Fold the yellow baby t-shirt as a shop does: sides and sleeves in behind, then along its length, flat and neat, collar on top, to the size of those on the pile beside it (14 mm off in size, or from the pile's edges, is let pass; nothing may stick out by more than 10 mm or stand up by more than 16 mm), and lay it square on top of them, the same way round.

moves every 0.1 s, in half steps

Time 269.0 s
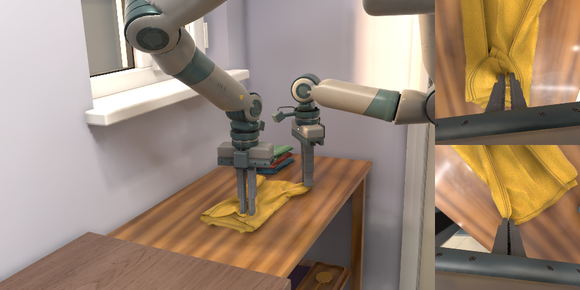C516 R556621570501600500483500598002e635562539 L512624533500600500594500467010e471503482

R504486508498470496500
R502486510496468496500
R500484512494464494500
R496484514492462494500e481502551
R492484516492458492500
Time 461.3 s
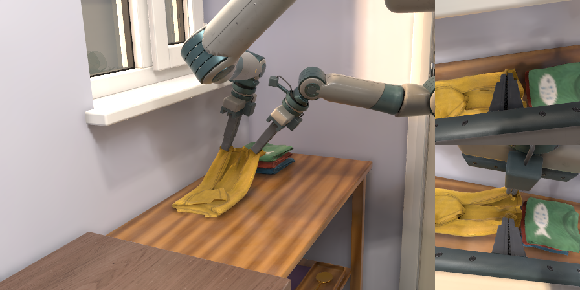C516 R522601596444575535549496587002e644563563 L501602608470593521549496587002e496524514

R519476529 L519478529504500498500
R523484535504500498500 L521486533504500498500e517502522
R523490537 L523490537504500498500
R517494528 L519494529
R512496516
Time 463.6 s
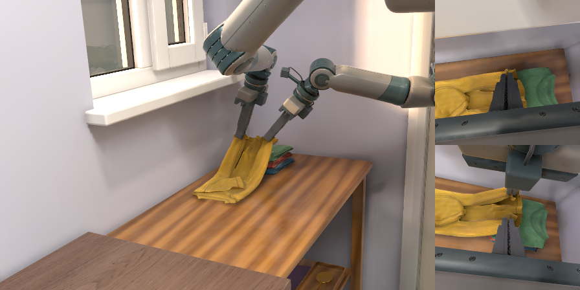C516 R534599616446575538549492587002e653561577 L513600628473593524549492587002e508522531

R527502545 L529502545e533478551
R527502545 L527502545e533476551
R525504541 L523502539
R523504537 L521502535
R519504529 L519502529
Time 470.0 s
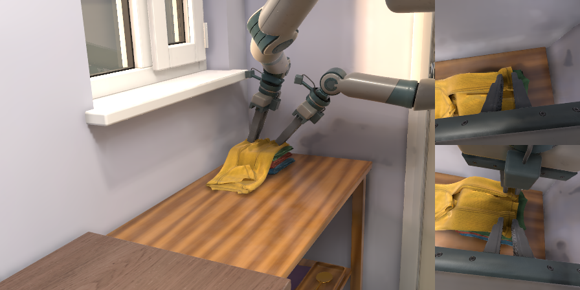C516 R545607634444575534549497587019e659561574 L523609646470593520549497587019e533514554

R504498506 L506502506
R504498506500500500505 L504500504500500500506
hold
L500500498502500500497
hold
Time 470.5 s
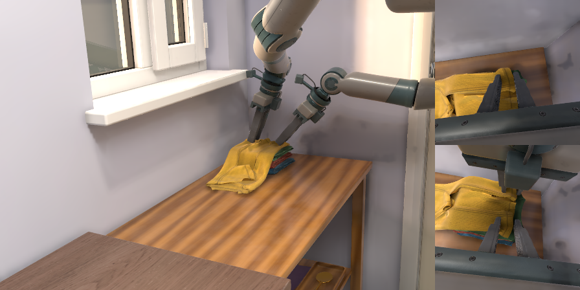C516 R546607636444575534549497587030e660561575 L524608648470593520549497587027e535513556

hold
hold
R500496498 L502498498
R500490498 L500492498
R500486498 L500486498500500498503
R500480498 L500482496
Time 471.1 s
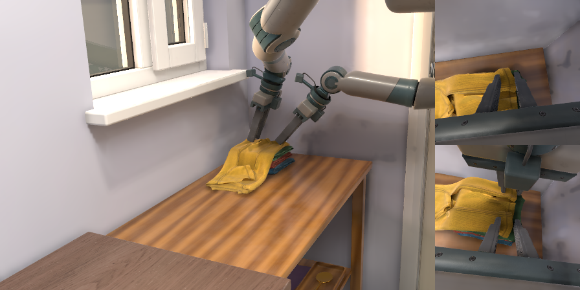C516 R546607636444575534549497587030e660561575 L524608648470593520549497587030e535513555

R498478496 L500478494500500500497
R498476494 L500476494
R498474494 L500474494
R498474494 L496474492
R496474490502500498500 L494474490502500498500
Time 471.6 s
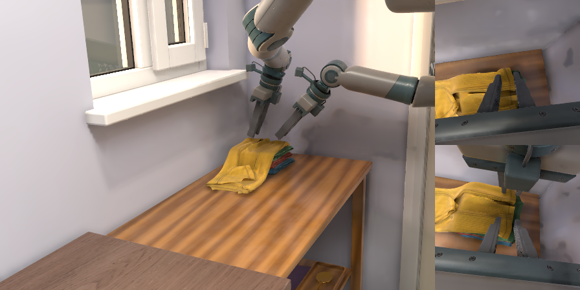C516 R545602635444575534549497587030e659561575 L524603647470593520549497587027e530512554

R492476484 L492474484
R487476474504500496500 L487474474504500496503
R483476466506500496500 L481476465506500496500
R479478457508500494500 L475478455506500496500
R475478451508500494500 L473478449508500496500
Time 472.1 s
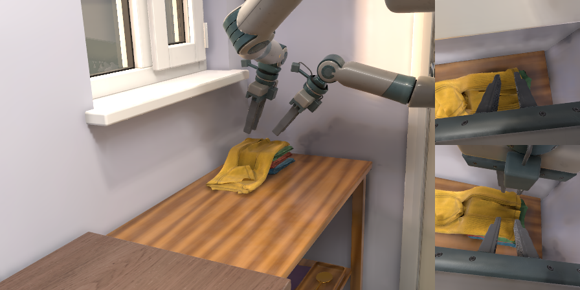C516 R542597630446576537549492587030e656562572 L521598642472593524549493587030e518513548

R473480447508500494500 L474480445508500494500
R472482445508500494500 L472482443508500494500
R474484445508500494500 L471486447508500494500
R473486447508500494500 L471488449508500494500e446514436
R477490453508500494500 L475490455508500494500
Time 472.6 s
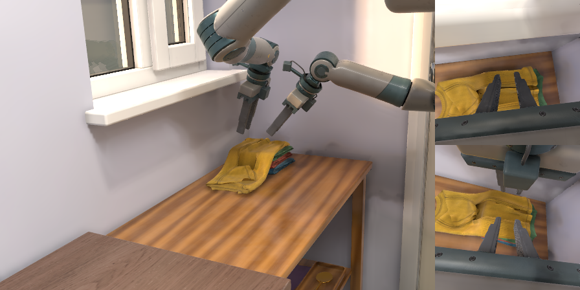C516 R537594619449576541548485586030e650563564 L515595631475592529549486586030e504515534

R481490461506500496500 L481492461506500496500
R489494476 L489494476
hold
hold
hold
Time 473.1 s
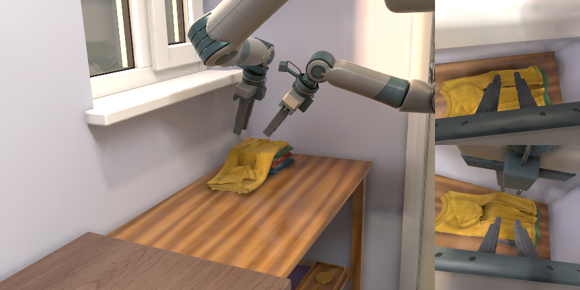C516 R535593615450575543548483586030e647563561 L513595627477592531549483586030e499516528

R502498498
hold
hold
hold
R502500498
hold
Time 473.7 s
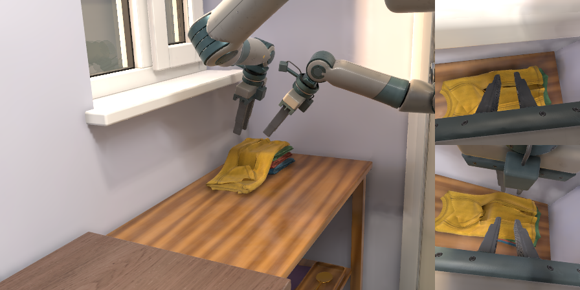C516 R535593615450575543548483586030e647563560 L513595627477592531549483586030e499516528

hold
R496500488 L496498488
R491500478 L491498478
R483500464500500498500 L481500463
R477500457 L475500455
R473500449 L473502449
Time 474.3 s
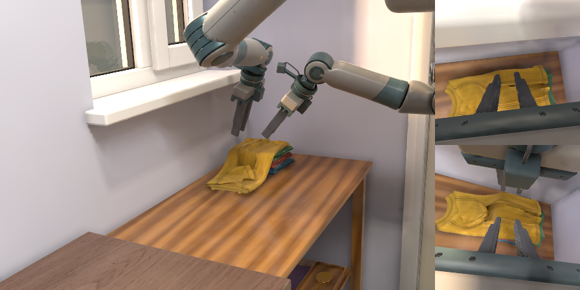C516 R533594612450576543548483586030e645563557 L511595624476592531549483586030e496516524

R472502445 L470502445
R470504441 L470504443
R468506439500502498500 L468506441
R468508437 L468508437
R468510437 L466510437
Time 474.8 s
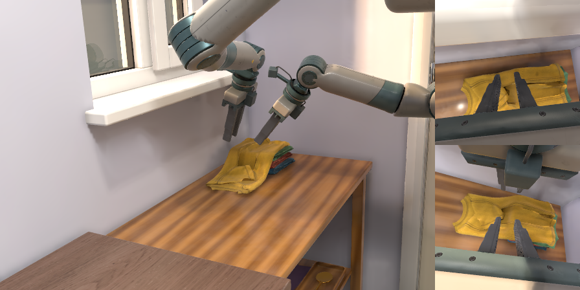C516 R527595600452576543548482586030e639563549 L504596613476592532549483586030e489516513

R468512437 L466512437
R468512439e476496485 L468514439
R470514441e480498507 L470516441
R472516445e483500526 L470516445
R475520447498498500500e483498528 L471520449
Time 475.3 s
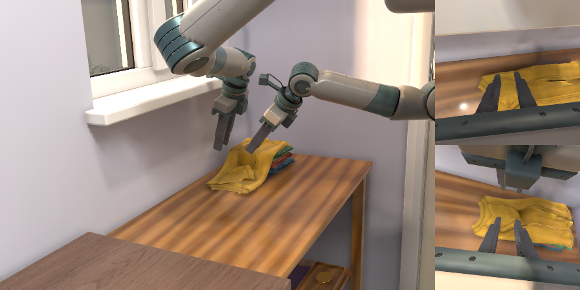C516 R519598586452576543549482585030e634562546 L496599599477592532549483586030e483516501

R475522449e484498516 L473524451
R477526453496498502500e484496516 L477526453
R479528455e483498518 L477528455
R481528461496500502500e483496518 L481526461
R485528466e483498520 L481528465
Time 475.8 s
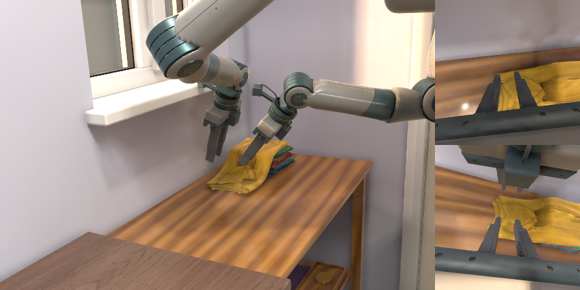C516 R514604577451577542548484586030e631561549 L491605589477592531549483586030e481517492

R487528470496500502500e485496520 L485526472
R489524474e487498520 L487524476
R493522478e490498512 L491520480
R494518484 L492518484
R496510490
